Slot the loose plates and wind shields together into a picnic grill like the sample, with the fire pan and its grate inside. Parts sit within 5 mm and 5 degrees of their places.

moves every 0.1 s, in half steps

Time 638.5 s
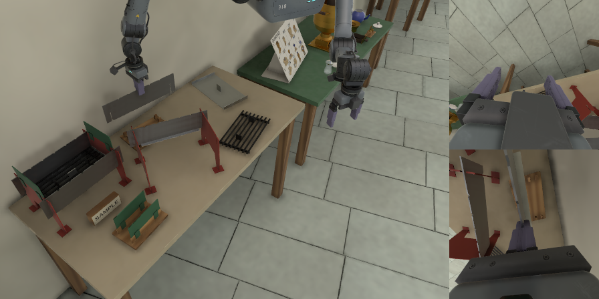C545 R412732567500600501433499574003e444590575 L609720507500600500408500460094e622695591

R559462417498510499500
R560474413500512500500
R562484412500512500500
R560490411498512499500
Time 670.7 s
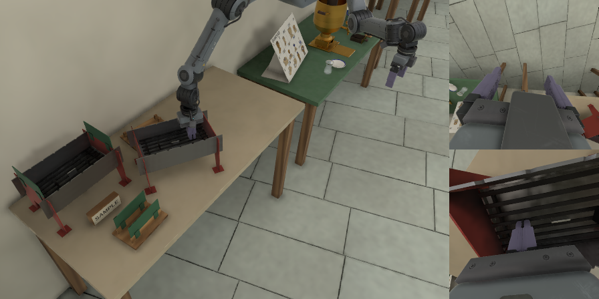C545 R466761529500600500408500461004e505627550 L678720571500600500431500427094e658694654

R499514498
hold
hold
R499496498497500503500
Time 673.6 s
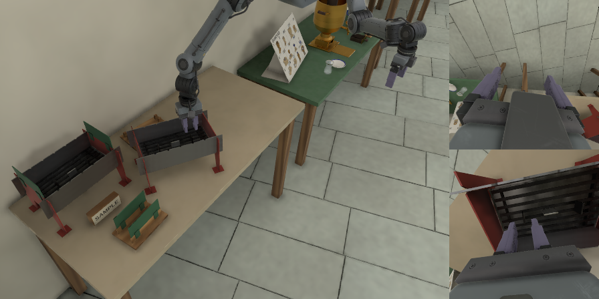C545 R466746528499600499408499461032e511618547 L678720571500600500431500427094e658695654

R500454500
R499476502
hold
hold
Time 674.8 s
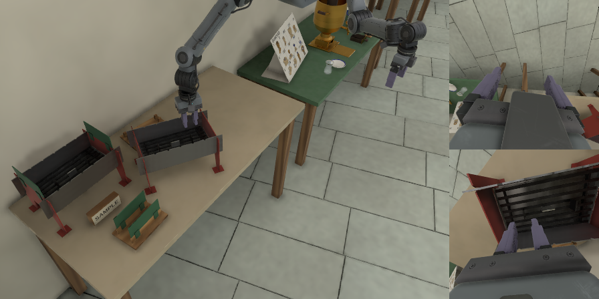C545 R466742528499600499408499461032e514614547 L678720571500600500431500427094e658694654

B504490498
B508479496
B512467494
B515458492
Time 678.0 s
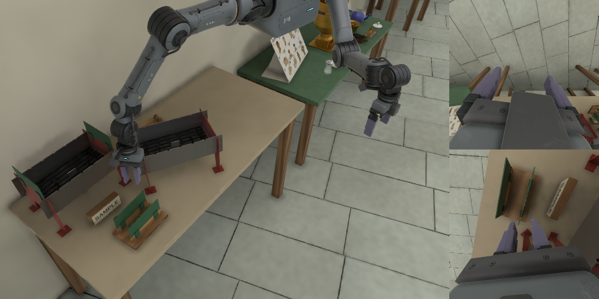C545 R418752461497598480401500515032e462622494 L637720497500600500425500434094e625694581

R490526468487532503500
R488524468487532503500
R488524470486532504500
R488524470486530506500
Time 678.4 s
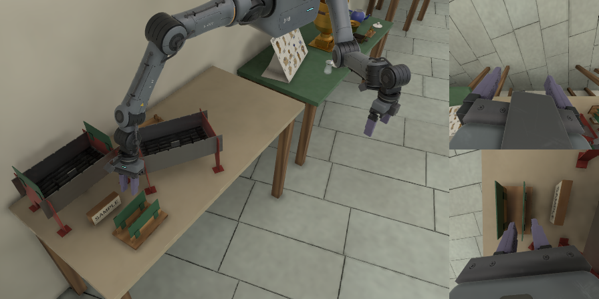C545 R416758453488595472408500539032e459627496 L637720497500600500425500434094e625694581

R489524472488528505500
R489520474490526506500
R491514481493520504500
R495508488497512503500
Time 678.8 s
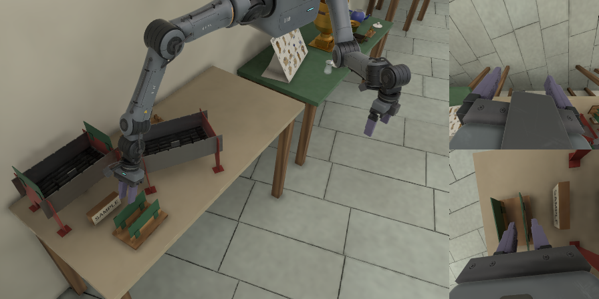C545 R413762449480593469416500554032e457632497 L637720497500600500425500434094e625694581

hold
hold
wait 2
R500500500498500499500
R499500502
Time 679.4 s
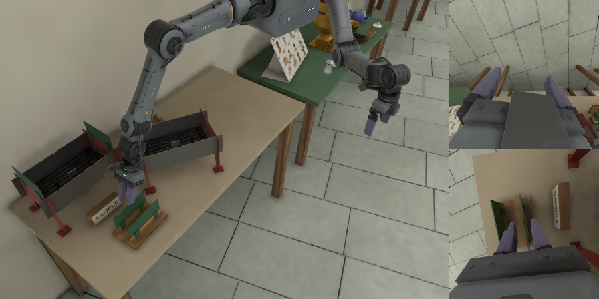C545 R413762448479593468416500555032e457633497 L637720497500600500425500434094e625694581

hold
hold
R502500501
hold
R500502500
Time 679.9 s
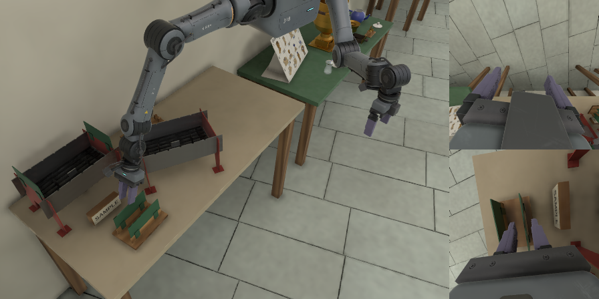C545 R414762449479593468416500555032e457632497 L637720497500600500425500434094e625694581

R500510500
R500520500
R502536501502500501500
R502546501
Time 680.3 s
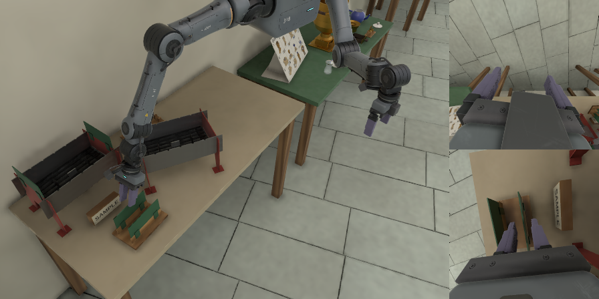C545 R414767448479593469416500555032e456637499 L637720497500600500425500434094e625694581

R502538501
R500522500500500500468
R498510499
R498508499
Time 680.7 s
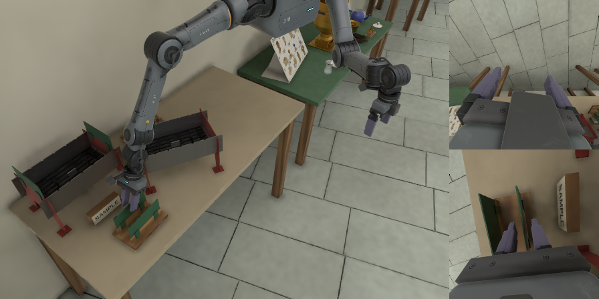C545 R414773449479593469416500555030e455644501 L637720497500600500425500434094e625694581

hold
hold
hold
hold
hold
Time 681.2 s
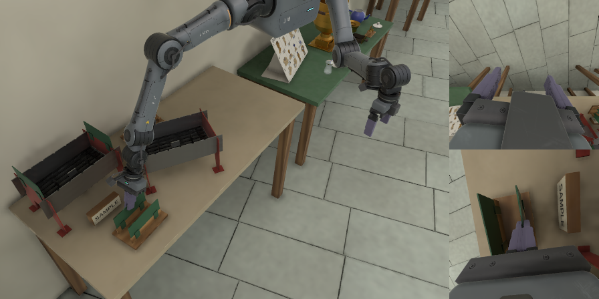C545 R414773449479593469416500555003e455644501 L637720497500600500425500434094e625694581

R500490500
R500478500
R499462498
R498450499
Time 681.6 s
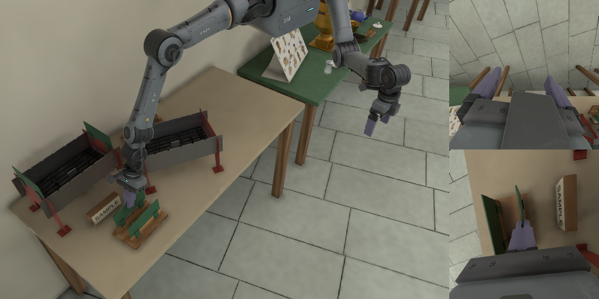C545 R414769449479593469416499555003e455639500 L637720497500600500425500434094e625695581

R500434500
R500424500
R499424498
R498432499
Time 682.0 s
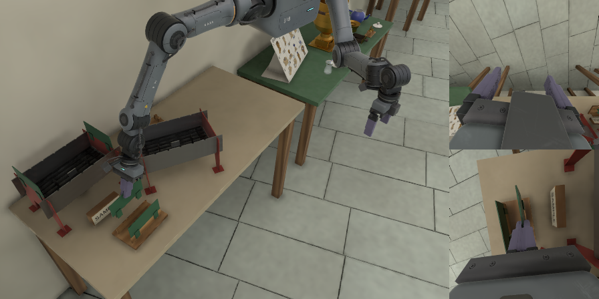C545 R414755449479593469416500555003e460624495 L637720497500600500425500434094e625694581

R499452502
R500472500
R500486500
hold
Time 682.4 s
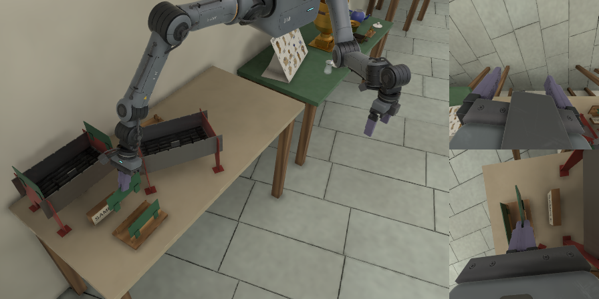C545 R414746449479593469416500555003e463618493 L637720497500600500425500434094e625695581

hold
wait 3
R499498498
hold
R501498498
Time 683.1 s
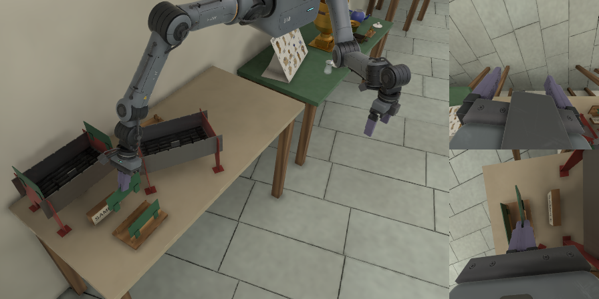C545 R414746449479593469416500555003e463618493 L637720497500600500425500434094e625694581

hold
hold
B499501500
B497508504
B492520510
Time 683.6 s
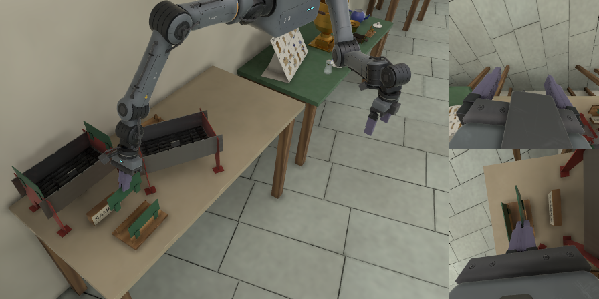C545 R415746449479593469416499554003e464618494 L639720499500600500425500433094e625694583

B486533516
B481544520
B478550523
B477552525
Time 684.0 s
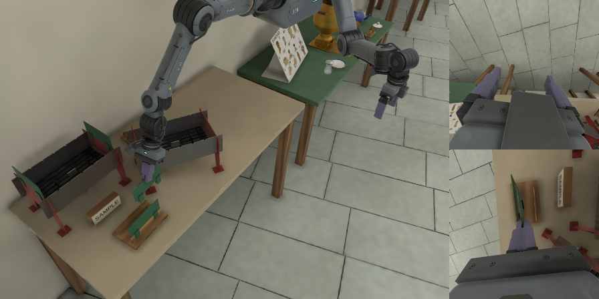C545 R435746460482593468413500549003e479618507 L655720525500600500430500429094e635694604

B478549524
B481542520
B486532515
B491519509
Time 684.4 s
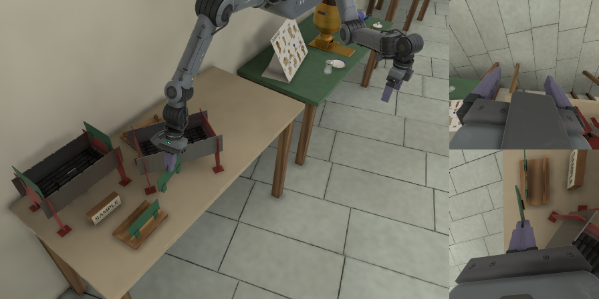C545 R452747471483593467410499544003e494618521 L667720549500600500434500425094e643695629

hold
hold
hold
hold
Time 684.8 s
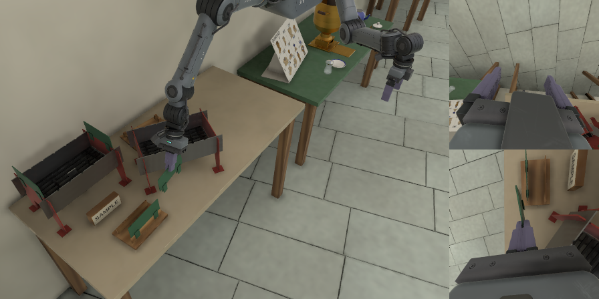C545 R451746471484593467410500543003e495618522 L667720548500600500434500425094e643694630

R501502502
hold
hold
hold
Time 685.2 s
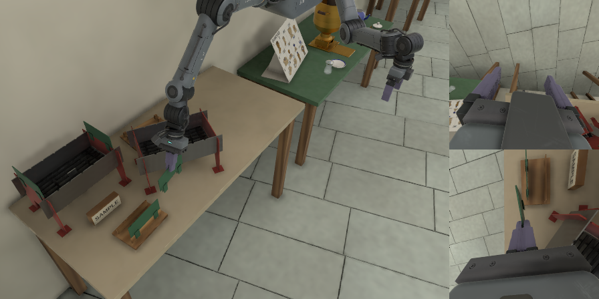C545 R452746471484593467410500543003e495618522 L667720549500600500434500425094e643694630

R500484500
R501466502
R504440507500496500500
R509424519500492500500
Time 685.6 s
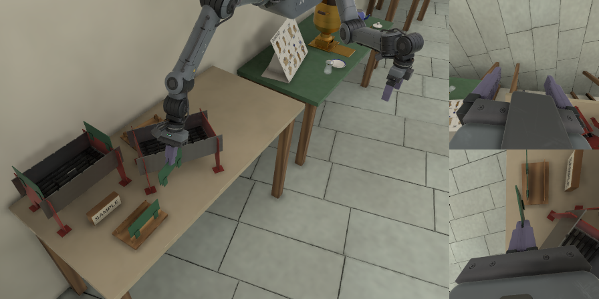C545 R452737473484593466409499541003e498612522 L667720549500600500434500425094e643694630

R522422541500484500500
R534432565500476500500
R543456585500468500500
R548478595501464498500
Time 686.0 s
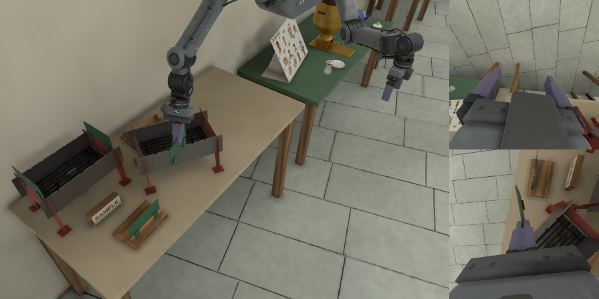C545 R460725488491593464403499523003e505597523 L667720549500600500434500425094e643694630

R552492598501462498500e515486500
R552498598500462500500
R551500599502462501500
R553498600502462501500
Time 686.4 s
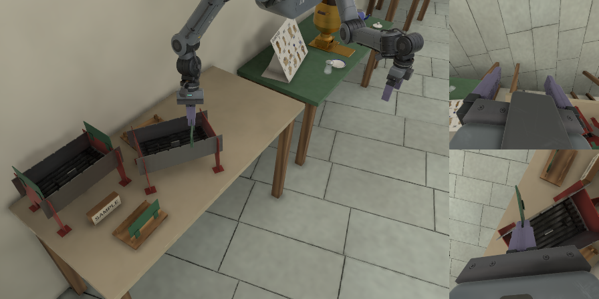C545 R472724510501593463400499494003e507595523 L667720549500600500434500425094e643694630

R551498599500462500500
R551500599501464498500
R548504595501466498500
R541510582501468498500
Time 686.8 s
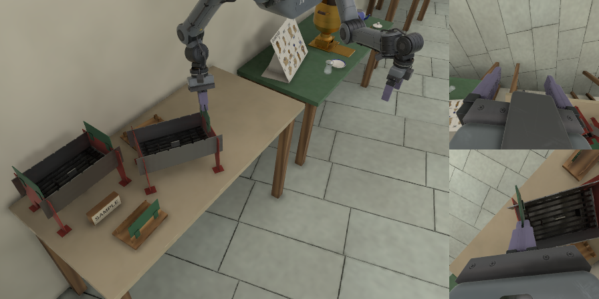C545 R483724531512593465405499467003e504598524 L667720549500600500434500425094e643694630

R525520551500480500500
R511526522500492500500
R505516505
hold
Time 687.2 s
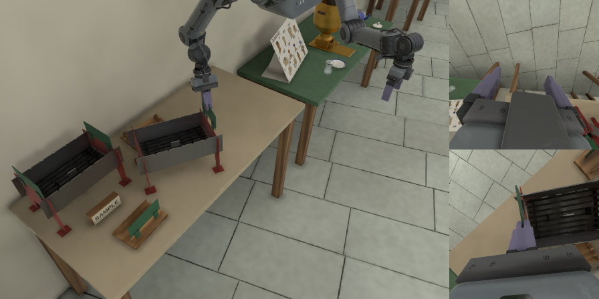C545 R485728536514593466408500461003e499604524 L667720549500600500434500425094e643694630

hold
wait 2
R498502499
R498506499
R498510499
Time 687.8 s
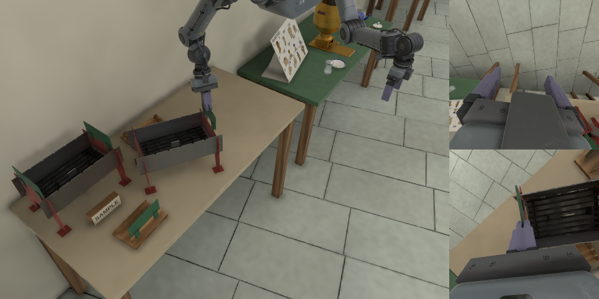C545 R485729536514593466408500461003e499604524 L667720549500600500434500425094e643694630

R498510499
R498508499
R500508500
R500510500
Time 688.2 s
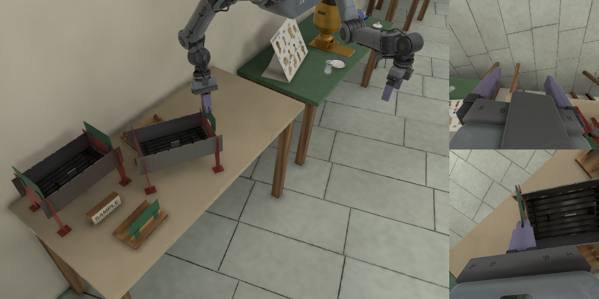C545 R485732535514593466408500461003e497606524 L667720549500600500434500425094e643694630

R500510500
R500510500
R500510500
R500508500
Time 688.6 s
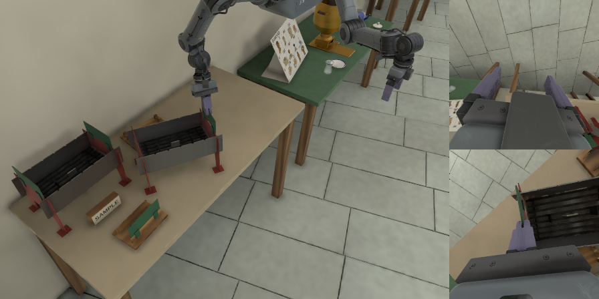C545 R485734536514593466408500461003e496608524 L667720549500600500434500425094e643694630

R500508500
R500510500
R498510499
R498508499
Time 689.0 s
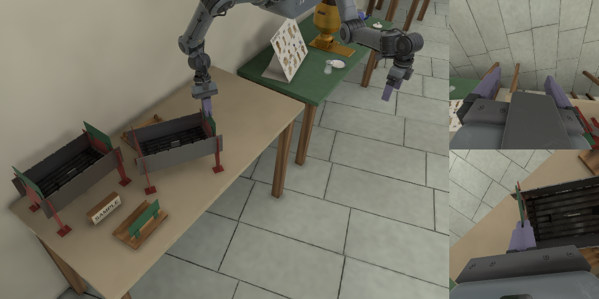C545 R485737536514593466408500461003e495610524 L667720549500600500434500425094e643694630

hold
hold
hold
R500502500500500500529
hold
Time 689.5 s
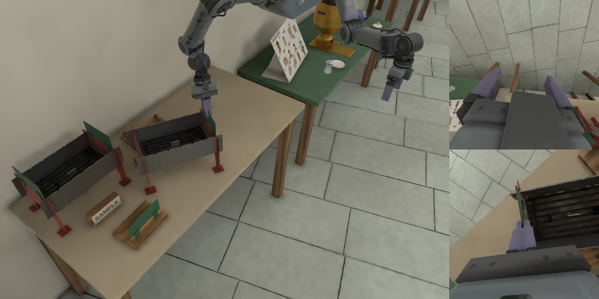C545 R485737535514593466408500461003e495610524 L667720549500600500434500425094e643694630

hold
hold
hold
hold
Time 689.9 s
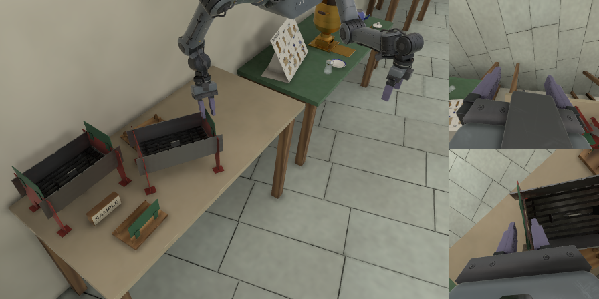C545 R485737535514593466408500461032e494611524 L667720549500600500434500425094e643695630

R500498500
R500490500
R500480500
R500466500
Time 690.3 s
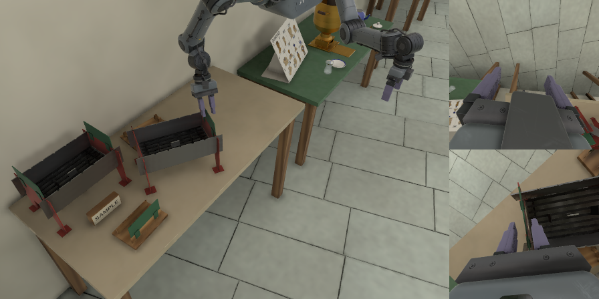C545 R485734535514593466408500461032e496609524 L667720549500600500434500425094e643694630

R500454500
R500458500
R500468500
R500482500e514492496
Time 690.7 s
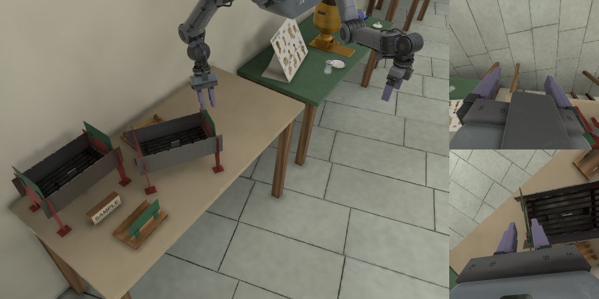C545 R485726536514593466408500461032e500602524 L667720549500600500434500425094e643694630

hold
hold
hold
B502494498
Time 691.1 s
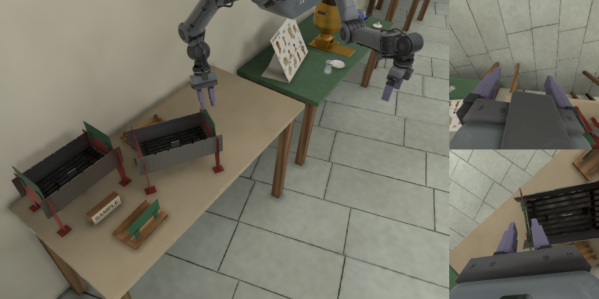C545 R485726536514593466408500461032e501602523 L667720549500600500434500425094e643695630

B507481495
B513467491
B517457487
B518451486
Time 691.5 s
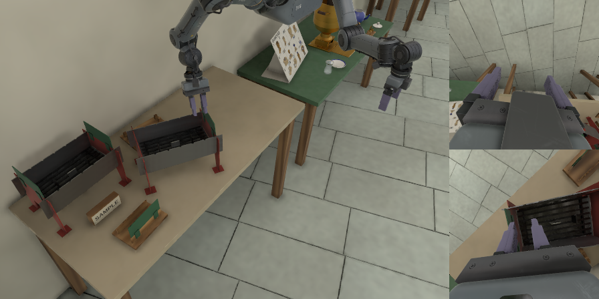C545 R476726523513593465407500464032e493602512 L658720530500600500432500427094e638695616

R500500500 B518449486
B517453487
B514462489
B510475492
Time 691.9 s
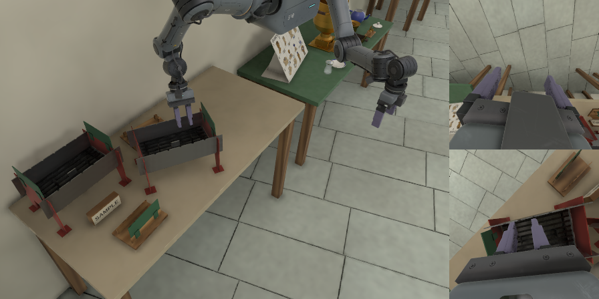C545 R463725507512593465405500468032e480602495 L646720507500600500429500429094e629695593

B504490496
hold
hold
hold
